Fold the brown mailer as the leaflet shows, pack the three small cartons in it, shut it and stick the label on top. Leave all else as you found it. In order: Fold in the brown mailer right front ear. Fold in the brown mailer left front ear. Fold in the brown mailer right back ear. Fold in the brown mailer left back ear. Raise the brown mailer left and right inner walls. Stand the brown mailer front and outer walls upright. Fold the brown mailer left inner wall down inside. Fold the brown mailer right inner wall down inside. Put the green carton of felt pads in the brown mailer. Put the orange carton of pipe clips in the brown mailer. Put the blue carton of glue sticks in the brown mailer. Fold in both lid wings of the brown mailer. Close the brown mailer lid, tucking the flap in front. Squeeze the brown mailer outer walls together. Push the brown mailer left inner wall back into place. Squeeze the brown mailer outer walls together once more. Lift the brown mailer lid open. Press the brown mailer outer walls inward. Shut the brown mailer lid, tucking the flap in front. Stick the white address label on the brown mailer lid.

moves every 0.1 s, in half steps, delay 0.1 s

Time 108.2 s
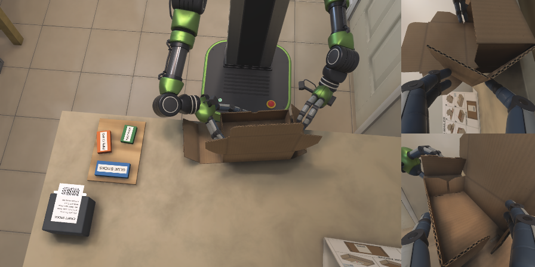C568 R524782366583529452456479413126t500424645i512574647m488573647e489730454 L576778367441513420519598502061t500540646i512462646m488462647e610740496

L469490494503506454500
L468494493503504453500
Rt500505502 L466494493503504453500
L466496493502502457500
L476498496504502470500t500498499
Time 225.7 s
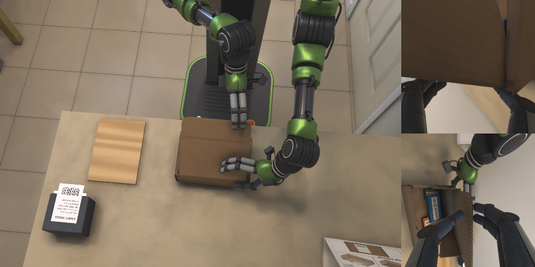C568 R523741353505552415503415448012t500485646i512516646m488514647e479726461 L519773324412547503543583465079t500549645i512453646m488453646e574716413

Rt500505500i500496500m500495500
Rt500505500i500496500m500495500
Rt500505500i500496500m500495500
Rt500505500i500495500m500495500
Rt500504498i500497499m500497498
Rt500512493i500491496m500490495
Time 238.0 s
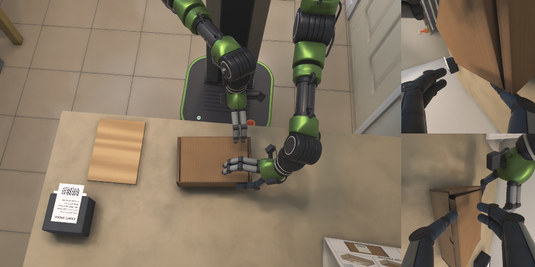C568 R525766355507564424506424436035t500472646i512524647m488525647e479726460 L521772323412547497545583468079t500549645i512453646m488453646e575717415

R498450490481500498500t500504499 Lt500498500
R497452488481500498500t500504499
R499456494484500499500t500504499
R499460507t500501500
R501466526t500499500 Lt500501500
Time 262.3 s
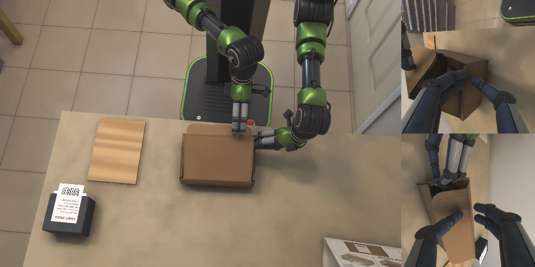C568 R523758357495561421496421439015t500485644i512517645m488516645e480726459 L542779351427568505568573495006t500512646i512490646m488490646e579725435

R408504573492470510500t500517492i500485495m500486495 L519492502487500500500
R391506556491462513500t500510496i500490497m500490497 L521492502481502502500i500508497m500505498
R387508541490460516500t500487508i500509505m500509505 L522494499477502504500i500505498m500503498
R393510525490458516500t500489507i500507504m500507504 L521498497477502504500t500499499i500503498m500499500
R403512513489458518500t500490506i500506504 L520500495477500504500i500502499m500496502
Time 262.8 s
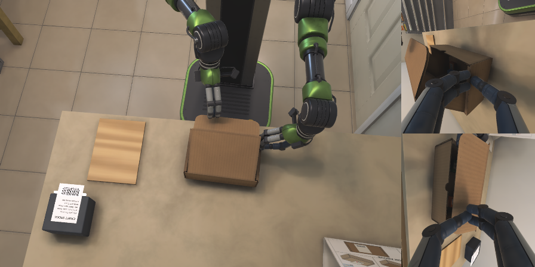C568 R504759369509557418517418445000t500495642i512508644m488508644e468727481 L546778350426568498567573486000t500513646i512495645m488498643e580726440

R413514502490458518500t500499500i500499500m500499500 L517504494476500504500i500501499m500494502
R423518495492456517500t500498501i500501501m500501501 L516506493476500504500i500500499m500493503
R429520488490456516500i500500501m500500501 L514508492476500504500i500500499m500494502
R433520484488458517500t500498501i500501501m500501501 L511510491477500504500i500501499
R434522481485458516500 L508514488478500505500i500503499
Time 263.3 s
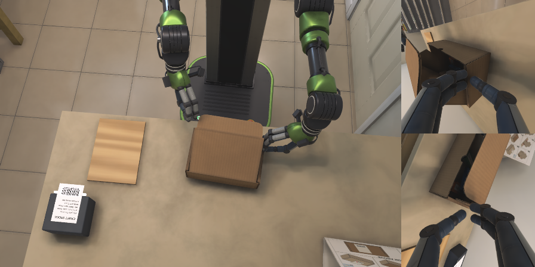C568 R487762368529553421541418460006t500488645i512512647m488511647e470725491 L549778349424564487565572474005t500512645i512489646m488491646e581726446

R438520480485458516500 L505518487476500506500
R439522477488458517500 L500522485476502504500
R440524475488458517500 L497524484476500504500i500509498
R446528472488456517500 L496528482477500504500i500512497
R452532467488456517500 L497530484477500504500i500516497
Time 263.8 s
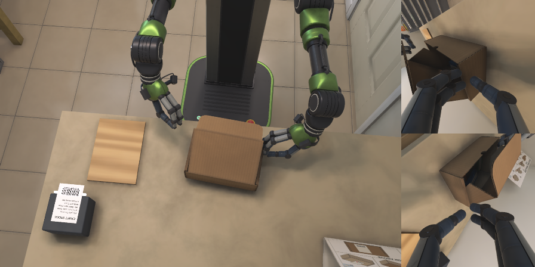C568 R474767364549550429560421487007t500487645i512512647m488511647e475726485 L550780345421556477560569460011t500512645i512478648m488490646e582727450

R460538461490458518500 L494534483477500502500i500520496
R470546452490458518500 L493538484477500502500i500525494
R481554445490458518500 L493542484477500502500i500531492
R494560439490458516500 L493544484478500499500i500537490
R503564435490458516500 L494540481476500500500i500540488
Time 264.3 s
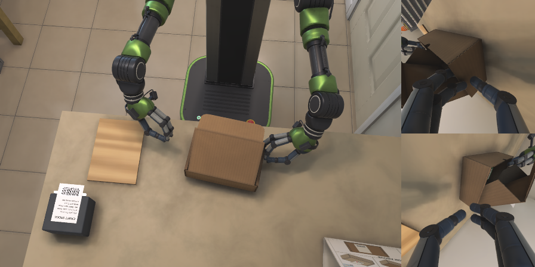C568 R468776356562551441569428510007t500487645i512512647m488511647e473727473 L549784342418549470557566450011t500512645i512473650m488496643e582727451

R510564434490458516500 L497530484476500500500i500537486m500490504
R511560442491462515500 L498532490478500501500i500536485m500488505
R510552449492468512500 L498534490480500500500i500538484m500486506
R513540461493478510500 L491536491484502499500i500540483m500485507
R521524473496488506500 L480536494i500542481m500483507
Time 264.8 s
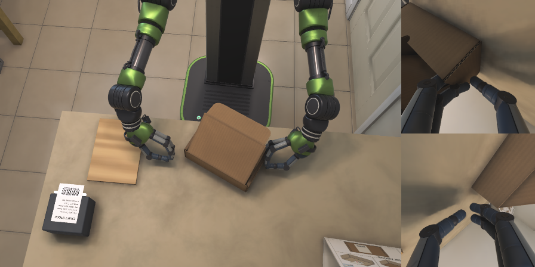C568 R470788344572554457569437536007t500487645i512512647m488511647e466725453 L549785338417540462555558441009t500512645i512475650m488496644e582727451

R527512483 L470536496i500545479m500482506
R528506489501498502500 L464536499i500547477m500481506
R525504493 L463536501m500480507
R522504495 L463536506i500547476m500478507
R514502496 L468536508i500547475m500477507
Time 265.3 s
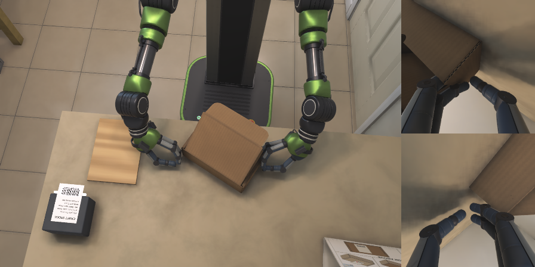C568 R476790342572555459569439538007t500487645i512511647m488511647e467725451 L546785336416538461555558439009t500512645i512476650m488496644e582727450

Ri500501500 Lm500475507
R505502498 L481536511i500547474m500474508
Lm500472508
Ri500503500 Lm500470508
Ri500504501 Lm500469507
R499502498i500505501 L484534509m500467507
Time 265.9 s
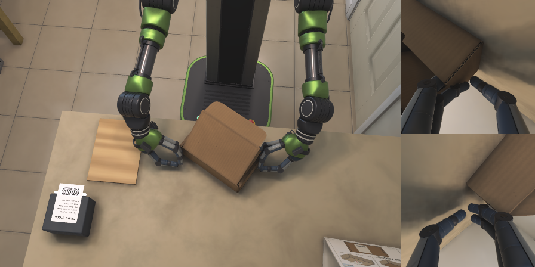C568 R477790341573555459569438539005t500487645i512508646m488511647e467725451 L544785336416538462554558439008t500512645i512477650m488496645e582727450

R487500495i500506502 L488528508500500496500m500466507
R474498492 L492518506499500498500m500464507
R458494490 L495510504499500498500m500463507
R448494493500504500500i500499500 L498502501m500462507
R447496500500506500500 L498500501m500460507
R455498507500506500500 L498500501496498495500m500459507
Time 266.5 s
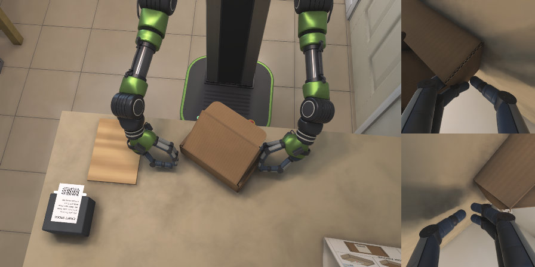C568 R471789340572555459569438538008t500487645i512513647m488511647e466724450 L544785336415537463553560440008t500512645i512477650m488496645e582727450

R468504517500506500500 L499500507497492497500m500458506
R483508521 L500500513497484497500m500456506
R493506519 L500502520497476497500m500455506
L499502522497470497500m500454506
L500502524497468497500m500453505
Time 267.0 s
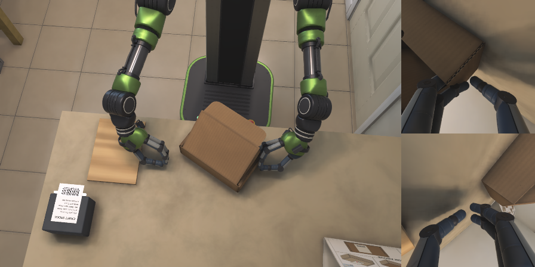C568 R465790342571555456570438535007t500487645i512512647m488511647e465725452 L544785337418538457557560444009t500512645i512477650m488495645e581727454

L497502523497468497500m500451505
L496502524497468497500
L494502525497466497500
R501500502 L494502525498466496500
L493502523498466496500
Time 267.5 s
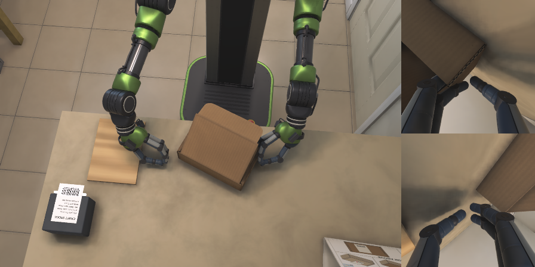C568 R465790343571555456570438535007t500487645i512512647m488511647e465725452 L544785341430538439569560459009t500512645i512477650m488494646e583727464

L492502521498468496500
L492502521497470497500
L491502519497472497500m500452504
L492502517496476495500
L496502511498482495500
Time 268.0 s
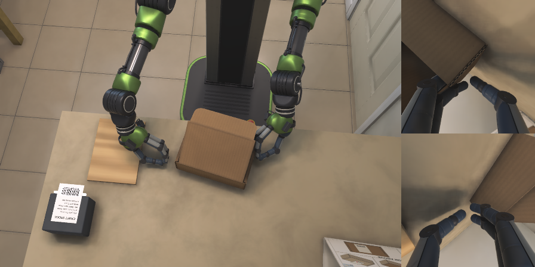C568 R465790343571555456570438535007t500487645i512512647m488511647e465725452 L542785345445538426576560474010t500512645i512477650m488494646e586726469

hold
hold
L501502502498498496500
hold
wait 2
Lm500452504
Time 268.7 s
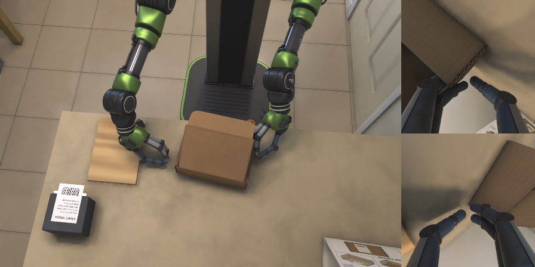C568 R465790343571555456570438535007t500487645i512512647m488511647e465725452 L542785346450538422577560479010t500512645i512477650m488493646e587726470

R500500504
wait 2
R501498502
hold
Lm500451504
hold
Lt500504500i500500499m500500499
Li500491501
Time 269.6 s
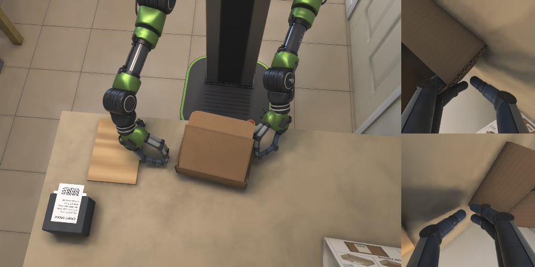C568 R465790343571555456570438535007t500487645i512512647m488511647e465725453 L542785346450538422577560479010t500512645i512477650m488493646e587726470

Li500490501
Li500489501m500500501
Li500491500
Li500496499
Li500500499
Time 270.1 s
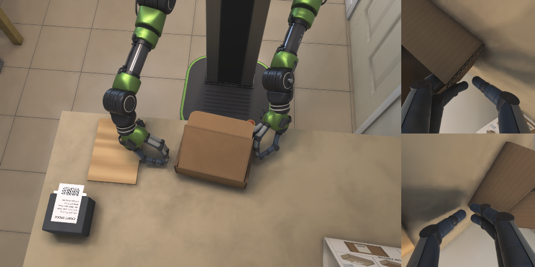C568 R465790343571555456570438535007t500487645i512512647m488511647e465725453 L542785346451538421578559480020t500516645i512463651m488494645e587726470

Li500502500
hold
Li500501500
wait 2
L501492506
L501484513m500501500
L504474523
L505470531i500499499
L509466540i500497498
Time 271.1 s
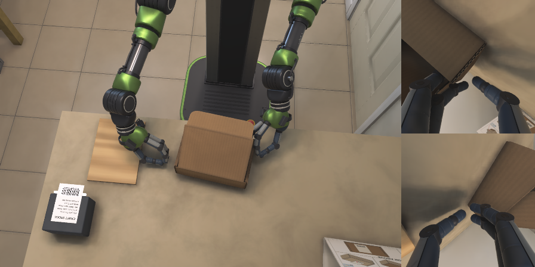C568 R465790343571555456570438535007t500487645i512512647m488511647e465725453 L542783348451538421579558480019t500516645i512465650m488495646e588725473

L514468544i500496498
L525472535500506500500i500497498
L537478523500514500500i500499498
L547486507500520500500
L554492493499524498500
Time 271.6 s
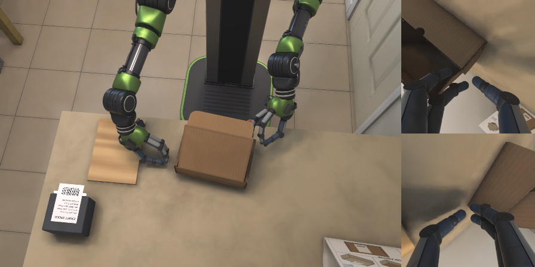C568 R465790343571555456570438535007t500487645i512512647m488511647e465725453 L546777355449539423578558478021t500516645i512462648m488495646e590724480

L553498480499528498500
L545504473499532498500
L525512464499534498500
L506518455497536499500
L491522451499538498500
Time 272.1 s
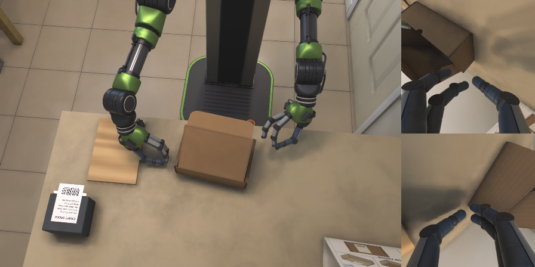C568 R465790343571555456570438535007t500487645i512512647m488511647e465725452 L555778351435539435572558462021t500516645i512462647m488495646e583725478

R502498504 L486524449498538496500
R504498514500504500500 L484526450498538496500
R507498525500510500500 L482528451499538498500
R510498537500516500500 L481530454501538497500
R514498544500520500500 L482530455501540497500
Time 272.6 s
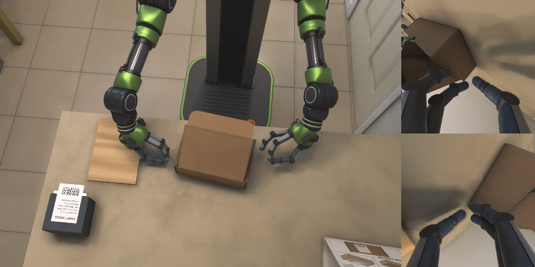C568 R465790345570555455571438534007t500487645i512512647m488511647e466725455 L552783341420540455560557444021t500516645i512462647m488495646e581727459

R515498544498518501500 L482530460501538497500
R513500538498516501500 L483526464499534498500
R507500525 L489518476499524498500
R504498514500506500500
hold
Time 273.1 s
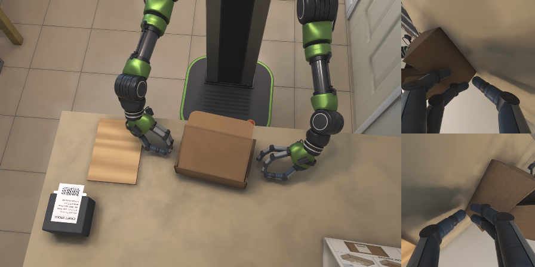C568 R468790352564556446575439525007t500487645i512512647m488511647e471727467 L548789333412540476544557430021t500516645i512462647m488495646e583725439

hold
hold
hold
Lt500496500i500508500m500494501
R503500501 L498498501i500512500
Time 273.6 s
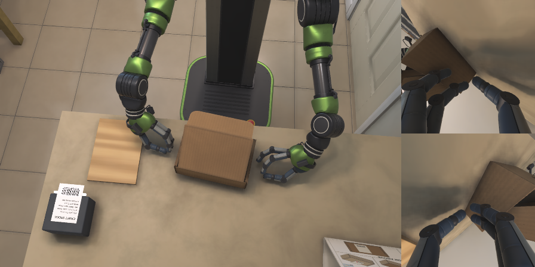C568 R468790353563556446575439524007t500487645i512512647m488511647e471727467 L547790333411541478543556429021t500516645i512462647m488495646e583725438

R511500500 L491498504i500512500
R519498498 L479498507t500499500i500513499
R525498497 L472498511i500513500
R529498496 L467498510i500512500
R527500497 L470500511i500501500
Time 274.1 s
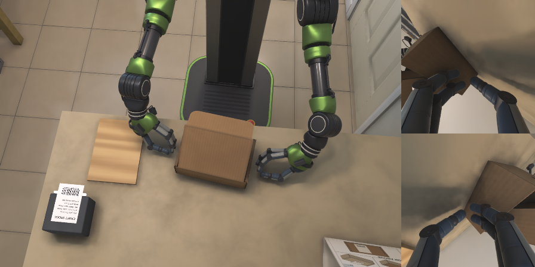C568 R470790352563556446575439524007t500487645i512512647m488511647e471727468 L545790333411541478543556430011t500512645i512479647m488489647e583725438

R523500498 L476500509t500495499i500500499m500503499
R519500498 L479498507t500500501i500504500m500499500
R517498499 L483498506t500498499i500504499m500502499
Lt500495497i500505499m500504498
Lt500502501i500500502m500499501
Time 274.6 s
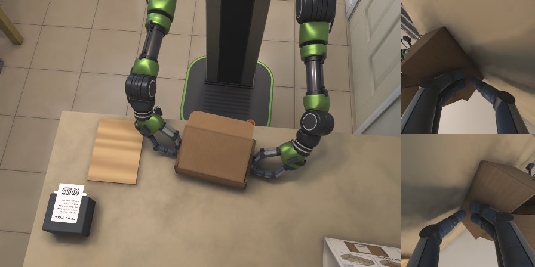C568 R475790351563556446575439524004t500487645i512509646m488509646e471727468 L540789335411541478543556429003t500510645i512490645m488491646e582726440

Lt500503501
R506502499500500500500i500504501m500505501 Li500497504
Ri500505501 Li500496503m500496501
Ri500506501m500506502 Li500495503m500495502
R504498500m500507502 L495498502i500493503
